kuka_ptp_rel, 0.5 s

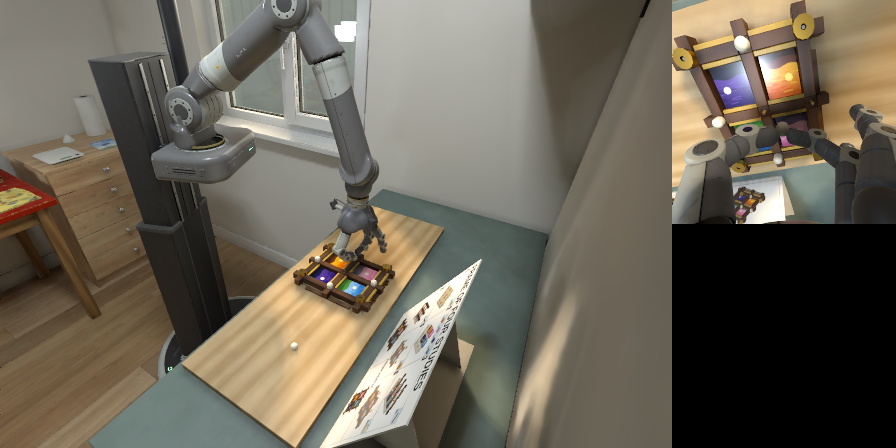R joints 4 46 -5 114 4 24 -75, 532 -70 98, 0 -1 -100, 61 79 -1, 8, tips 0 -19 159, 30 94 176, 0 13 160, -30 95 176. Torso joints 885. Base. Camera 622 -885 729, -15 83 -54, 98 19 1

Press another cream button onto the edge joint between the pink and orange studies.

PTP_REL {A1 -5.23, A2 1.30, A3 0.44, A4 -0.16, A5 1.08, A6 -1.67, A7 4.89}
GRIP(0.0)
